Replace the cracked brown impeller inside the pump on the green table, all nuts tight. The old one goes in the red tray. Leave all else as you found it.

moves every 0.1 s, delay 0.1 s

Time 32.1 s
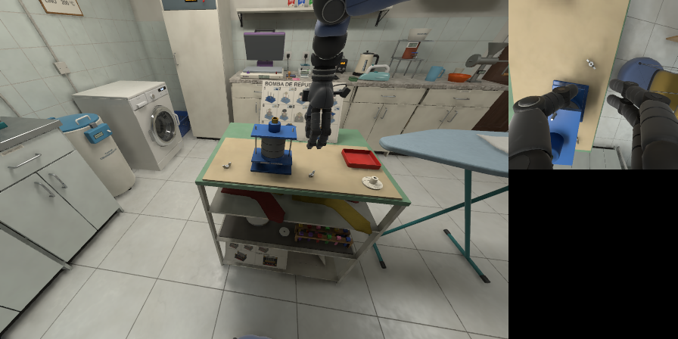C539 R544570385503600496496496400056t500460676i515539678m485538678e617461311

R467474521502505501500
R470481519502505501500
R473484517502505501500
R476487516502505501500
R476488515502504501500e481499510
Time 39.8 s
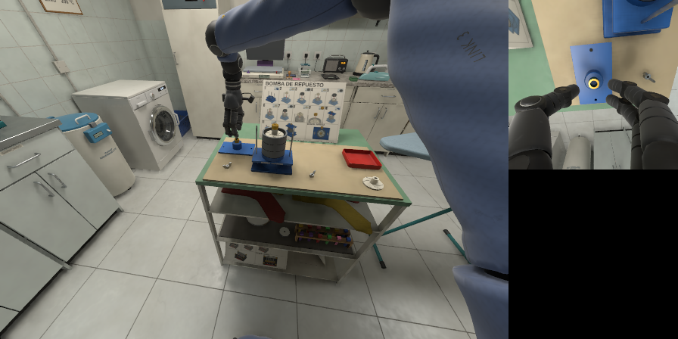C539 R477586434500600501457500410044t500466676i515533678m485532678e550482348

R518455484499547500500t500504500i500495500m500495500
R527462477499548499500t500504500i500495500m500496500
R535472472499548499500t500504500
R538479470499547499500m500497499e548496493
R535485472499545499500t500509498i500493498m500491498e541489487
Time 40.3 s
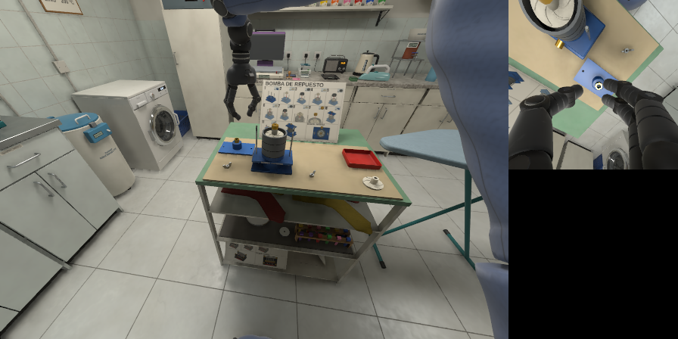C539 R490566424499600501403499475031t500472676i515526678m485526678e570476343

R530488474499542499500t500503499i500498499m500497499e533488486
R526491476499540499500t500499501i500501501m500502501e527487484
R525492479499540500500e524487483
R524492480499541500500e522486482
R524493480499541500500i500501500e524493487
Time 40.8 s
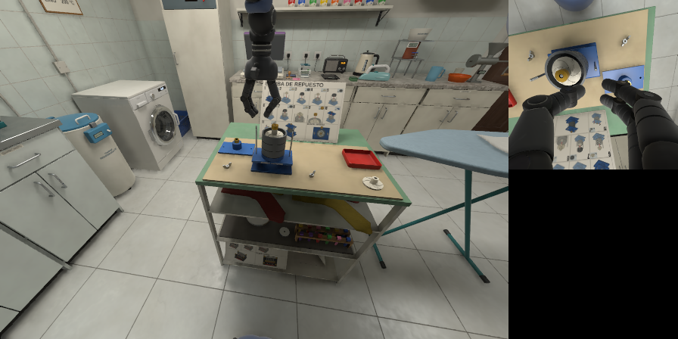C539 R506561412500600501413499550028t500474676i515525678m485525678e586468333

R523495480499542500500e523492485
R520500483499544500500e522498490
R515504486500546499500e521508499
R508507492500546499500e515513505
R502506497499543500500e503502501
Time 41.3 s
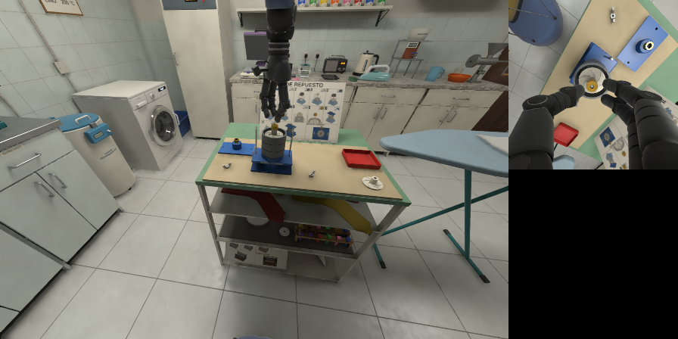C539 R516562403500600501477499597029t500473677i515525678m485525678e598468330

R499503499499528500500e497497498
R498499499500512500500
R499499499
hold
hold
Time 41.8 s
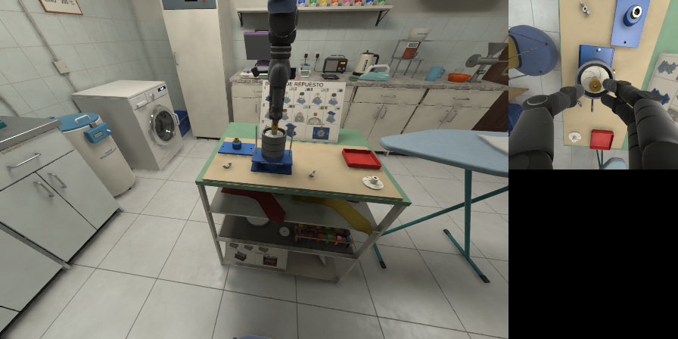C539 R517563403500600500511500599029t500473677i515525678m485525678e598467329

hold
R498504499e497499501
R497509500e496498501
R498513500e496498500
R499514499t500504500i500496500m500495500e499501502
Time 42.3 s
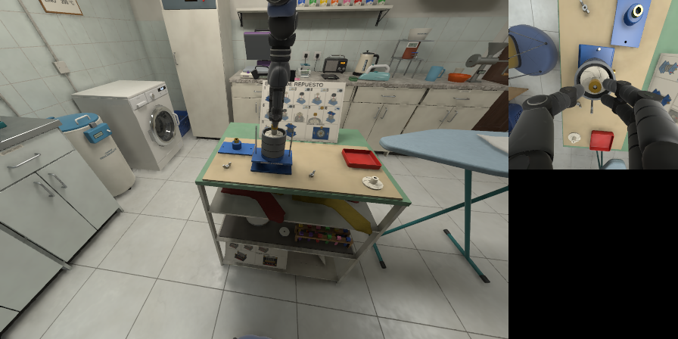C539 R517566403500600500511500599029t500473677i515525678m485525678e596466328

R499512499t500505500i500495500
R499508499501500500500t500505500i500495500m500494500
R499504499t500505500i500495500m500494500
Rt500502500i500495500m500495500
Rt500499500i500495500m500498500
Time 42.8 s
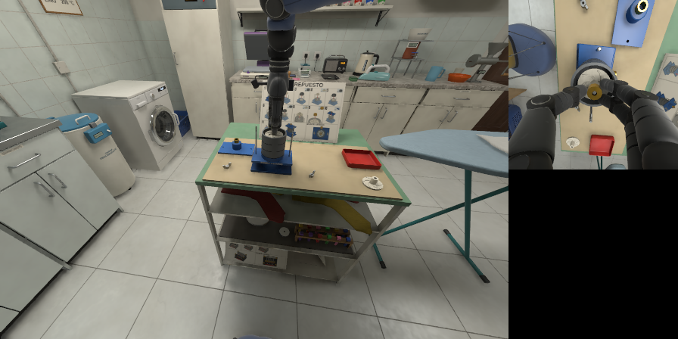C539 R517571403500600500511500599017t500479677i515520678m485519679e597467329

Rt500504499i500498499m500497499
Rt500509496i500495497m500493497
R499499499500496500500t500513495i500493496m500491496
R499499499500479500500t500509497i500494498m500493498
R499498499500461500500t500509497m500493498e493491494
R500498499500452500500t500510496i500494498
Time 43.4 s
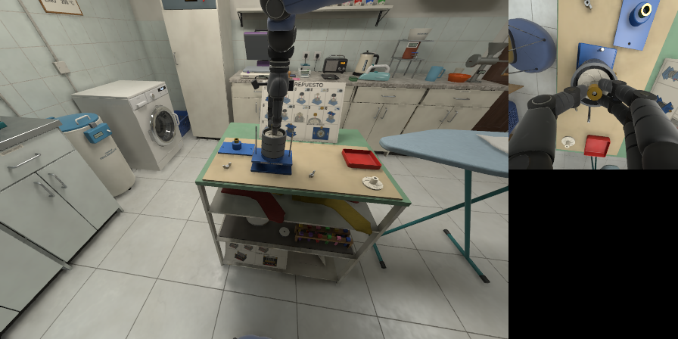C539 R517571403500600500490500600013t500481676i515517677m485516678e596465328

R499498500500450500500t500511496i500493498m500493497e490487491
R499498500500450500500t500512496i500492497m500492497
R499498500500449500500e489487491
R499498500500449500500
R499498501501448500500e488487491
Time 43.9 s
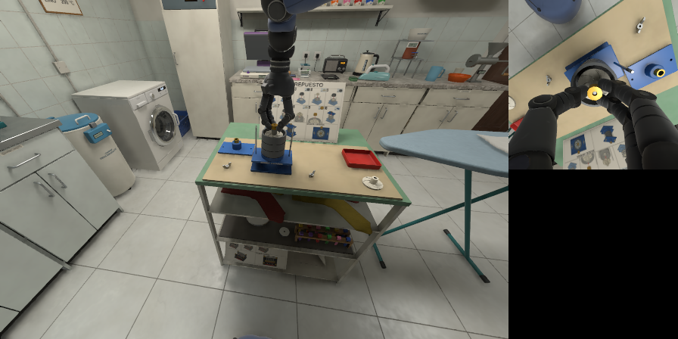C539 R517571404500600500414500552012t500481676i515517677m485516678e590458322

R499499501501448500500
R498498501500448500500e486488490
R498499501500448500500
R498498501500447500500e484487490
R498499501500447500500
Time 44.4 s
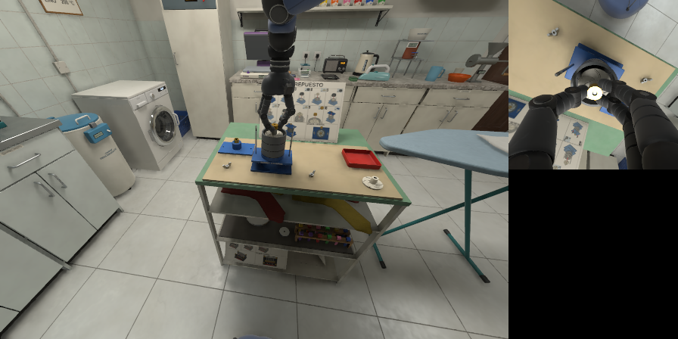C539 R517571404500600500409500459012t500482676i515517677m485516678e583450316

R497499501500447500500e481488490
R497499501500446500500
R497499500500446500500e480488489
R497499500500445501500
R497499500500445501500e479489489
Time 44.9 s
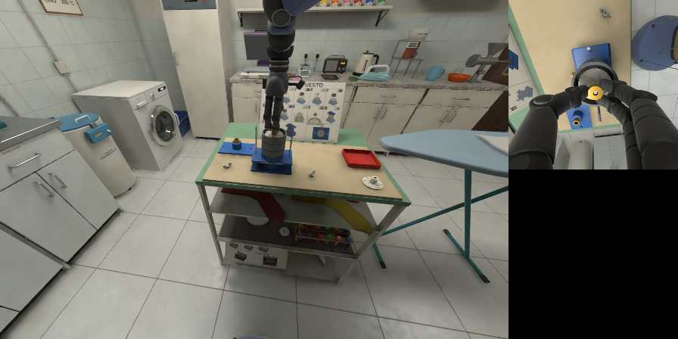C539 R517571405500600499484499401012t500482676i515518677m485516678e572443310

R498499500501448500500
R498499499501451500500e485494494
R498499499500452500500t500509496i500490497m500490496e495499499
R498499500500452500500e499501502
R498499500500452500500e500502502
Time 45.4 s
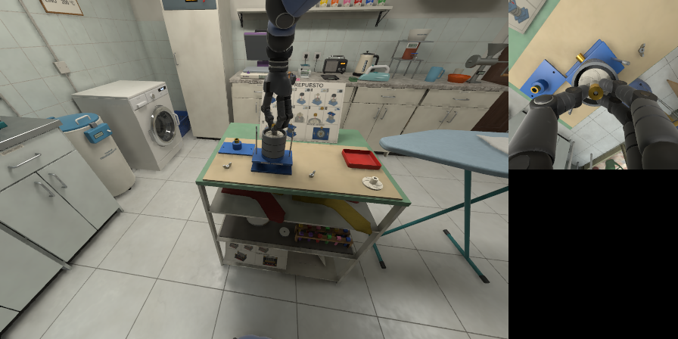C539 R516571404500600499570499429012t500483676i515519678m485517678e565440306

R499499499500452500500e501501502
R499499500500452500500e501501501
R499499500500452501500e501501502
R499499500500452501500e502502502
R499499500500452500500e502502502
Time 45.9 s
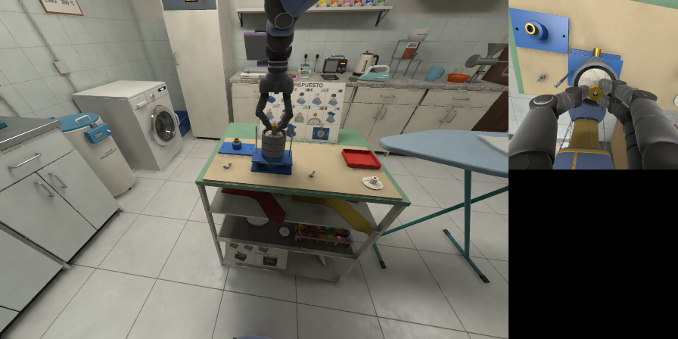C539 R516571404500600499599500511012t500483676i515518677m485517678e565440306

R499499500501452500500e502502502
R499499500500455500500t500506497i500495498m500494498e502501502
R499499501500463500500t500501500i500499500m500499500e501501503
R498499501500473500500t500499500i500502500m500502500e501502503
R498499500500487500500t500499500i500503500m500503500
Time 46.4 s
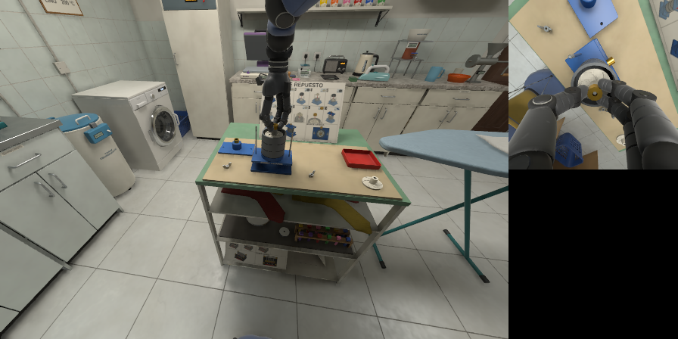C539 R516571404500600500563500577014t500480676i515517677m485517678e565440306

Rt500498500i500505500m500504500
Rt500495500i500507500m500506500
Rt500494500m500507500
hold
R499498499500507500500i500502501m500502500e510506507
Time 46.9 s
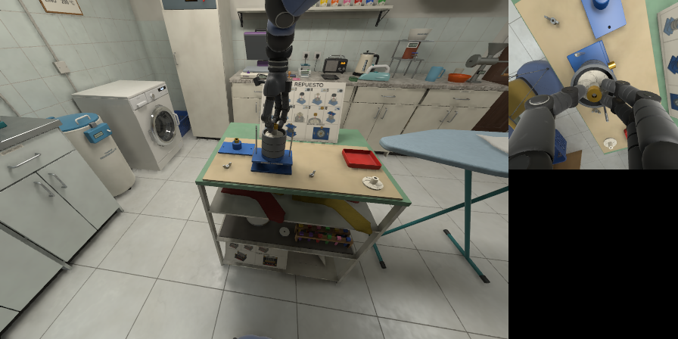C539 R516571404500600499558500582028t500474677i515524677m485525678e565440305

R499498499500518500500e524513516
R499499500500532500500e534520523
R499499500500543500500
R498499500500547499500
R497498499500545499500e510511512
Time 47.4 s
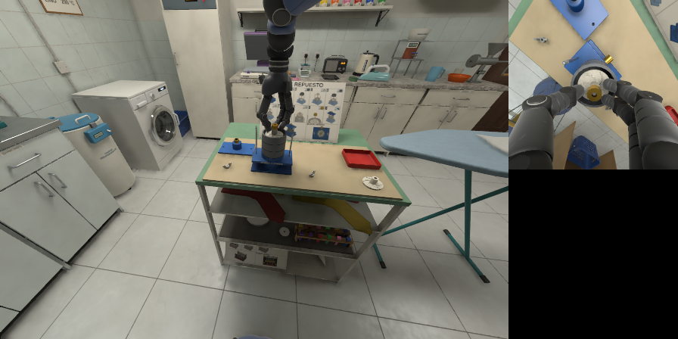C539 R516571404499600499591501542030t500473676i515526678m485526678e578447313

R497499499500542499500
R499499500500543500500
R500499501500548500500e514514514
R500499501500551500500
R499499500500552499500
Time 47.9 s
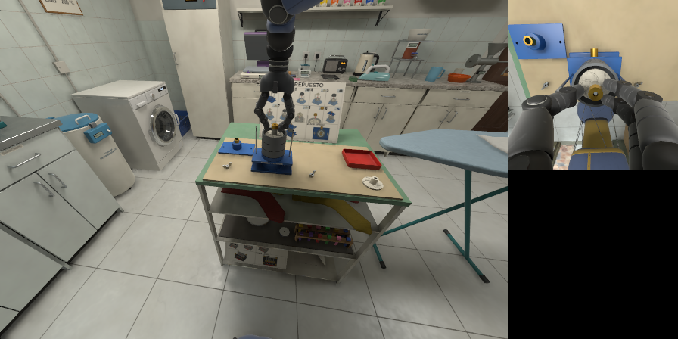C539 R516571404499600499591500459030t500473676i515526678m485526678e585453319

R500499499500552499500
R500499499500553499500e512516513
R500499499500552500500
R500499499500551500500
R500499499500550499500e508515511
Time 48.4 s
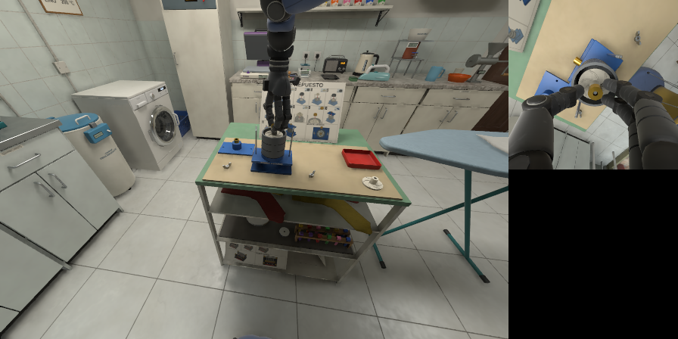C539 R517571405499600500518500402030t500473676i515526678m485526678e594462325

R500499499500550499500
R499498499500550500500e507514510
R500499498500550500500
R500499498500550499500
R500499498500551499500e506514510
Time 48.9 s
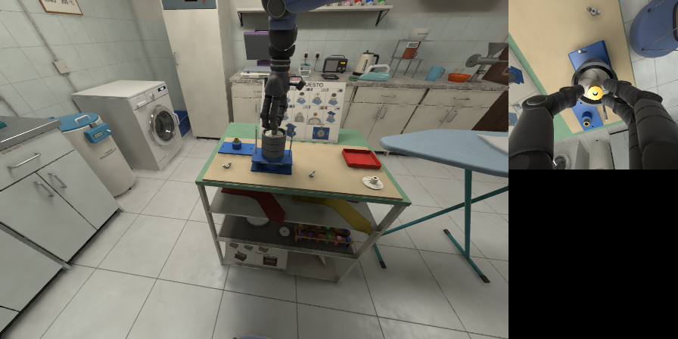C539 R517571404499600501432500427030t500473676i515526678m485526678e598469330

R500499498500550500500
R499499498500550500500e506513509
R499499498499548500500
R498499498500545500500
R498500498500544500500e500502502
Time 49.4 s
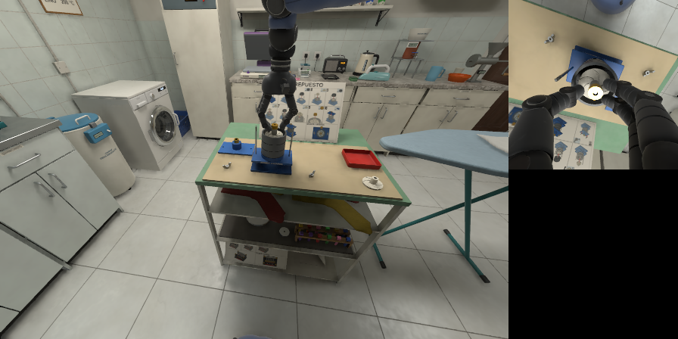C539 R517571404500600500400499508030t500473676i515526678m485526678e601475334

R499499497500543499500e495494497
R498497497500543499500
R498499498500542500500i500499500e501507505
R499500500500543500500t500504499i500496499m500497499e498497499
R498499499500542500500t500501500i500499500m500501500e497496498
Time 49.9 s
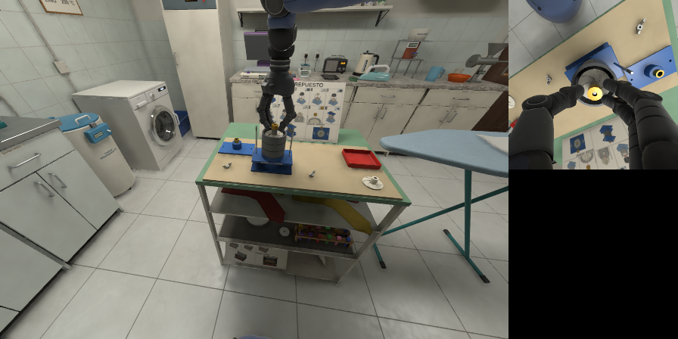C539 R517571404500600500436500577030t500473676i515525678m485526678e600473333

R497498497500544500500t500503499i500497499m500498499
R498499498500548500500t500503500i500496500m500497500
R499499500500542500500t500504500e503511507
R498499499500523500500t500503501i500496501m500497501
R498498498500507499500t500503501i500496501m500497501
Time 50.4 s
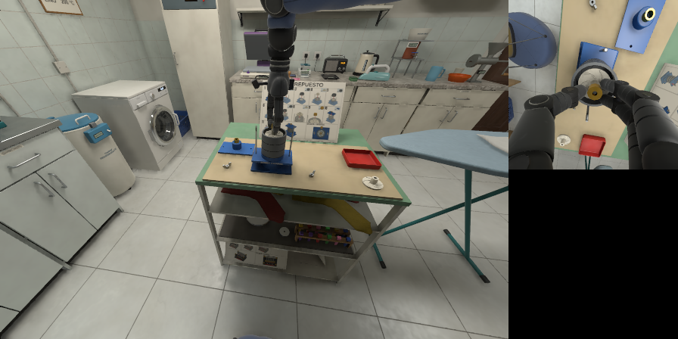C539 R517571403500600500508500600021t500478676i515521678m485522677e601476335

Rt500499500i500495500m500496500
R499499499i500500499m500495500
R499500499500493500500m500495500e498493496
R500499499500475500500t500499500i500501499m500499500e494482489
R499497499500460500500t500505499i500494499m500498499e493481488
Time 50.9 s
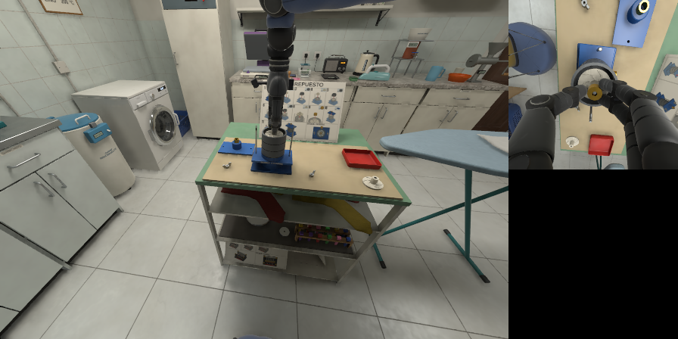C539 R517571403500600500502500600018t500477676i515520678m485517678e599472332

R499498499500453501500t500510497i500490497m500495497
R500499500500451501500t500513496i500488497m500492497e496490492
R500499500500450500500t500510496m500491497
R500498500501450500500t500510496e493488491
R500499501500450500500
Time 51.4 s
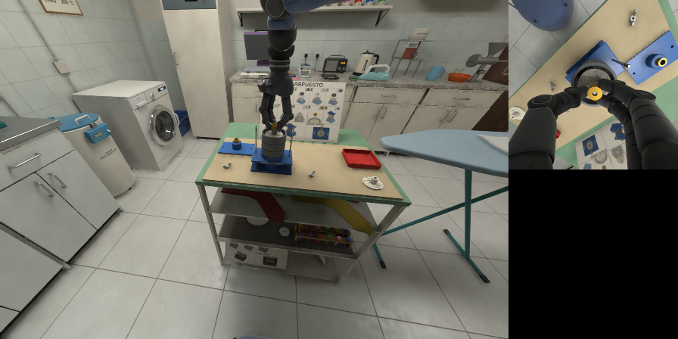C539 R517571403500600500424500565012t500481676i515516678m485516677e596465327

R500499500500453500500
R499499501500455500500
R499499501500456500500
R499499501500454500500
R498499501500452500500
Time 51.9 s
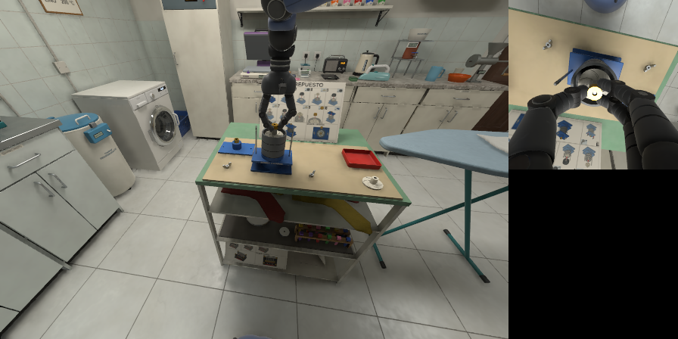C539 R517571404500600500401500485012t500481676i515516678m485516677e592460324

R498499501500450500500e489488492
R498499501501448500500
R497499501501448500500e486486490
R497499501500447500500
R497499501500448500500e483487490
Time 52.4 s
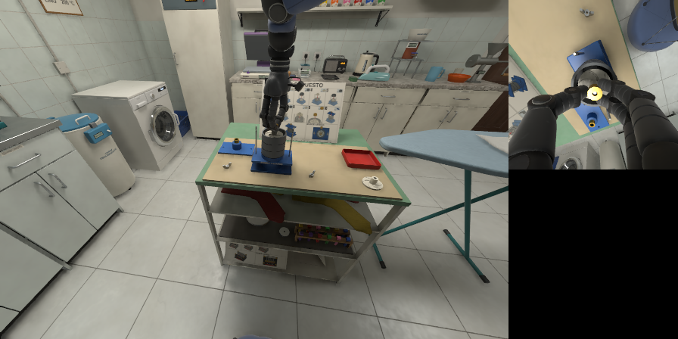C539 R517571405500600500454500411012t500481675i515516678m485516677e585453319

R497499500500448501500
R497499500501448501500i500490496
R497499500501446500500e481487488
R497499500500446500500
R496499500500445500500
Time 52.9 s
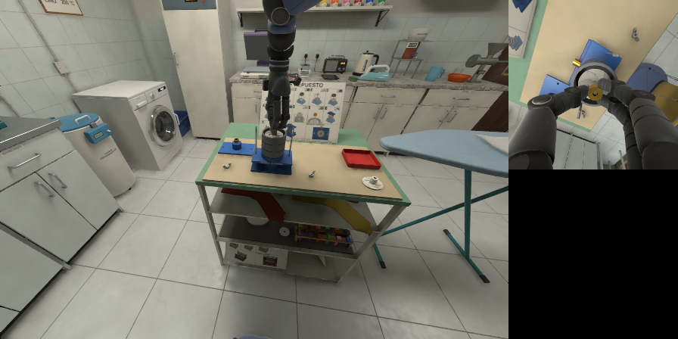C539 R516571405500600499548499412012t500482675i515516678m485517678e574445312

R497499499500446500500e479489488
R497499499501446501500
R498499499501448501500
R498499499500452501500t500507498i500491497m500493498e489495495
R498499499500460500500t500503499i500497499m500497499e499501502
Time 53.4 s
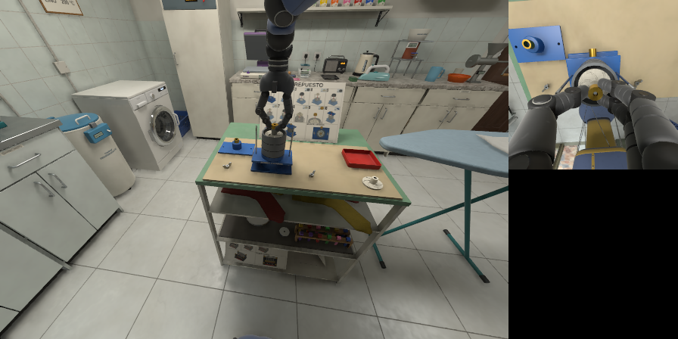C539 R516570404500600499600500499012t500482675i515516678m485517678e565440306

R498499500500469500500t500499500i500501500m500501500
R498500500501492500500t500498500i500502500m500502500
R498499500501516500500t500498500i500504500m500504500
R499499501500536500500t500496500i500505500m500504500
R499499501500548500500t500495500i500507500m500506500
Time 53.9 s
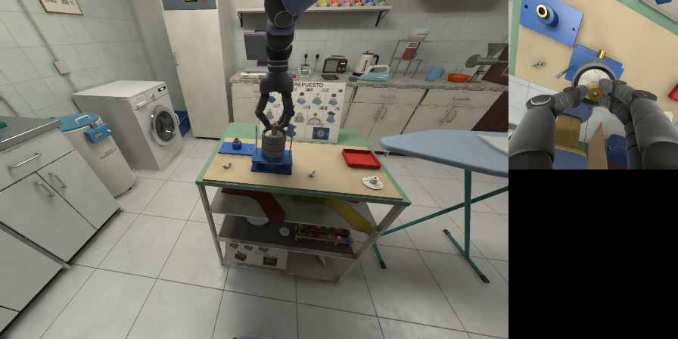C539 R516570404500600500600500507018t500479676i515520678m485521678e569441308

R499499500500554500500m500505500
R499498499501555500500t500497501m500503500
R499499499500554500500e519515516
R500499500500555500500
R500499500500555499500t500499500
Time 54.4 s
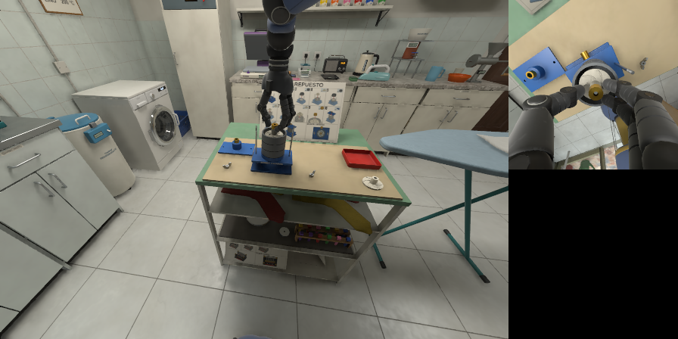C539 R516571405499600500560500420029t500474676i515526678m485526678e581449315

R500499499500553499500e514516515
R500499499500552500500
R500499498500552500500e514516514
R501499499500552500500
R499499498500552499500
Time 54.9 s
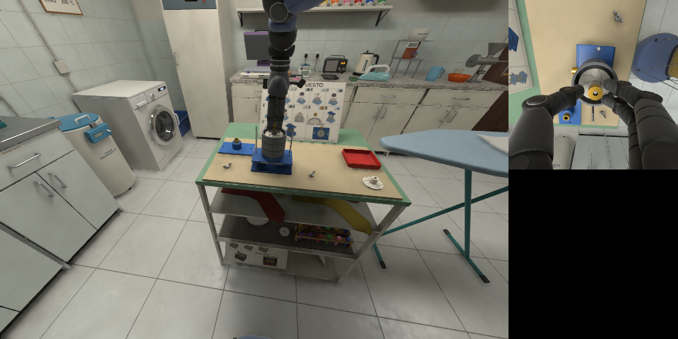C539 R517571405499600500467500406030t500473676i515526678m485526678e590457321

R500499498499552499500e509515512
R500499498499552500500
R499498498500551500500
R499499498500550499500e508514511
R499499497500550499500
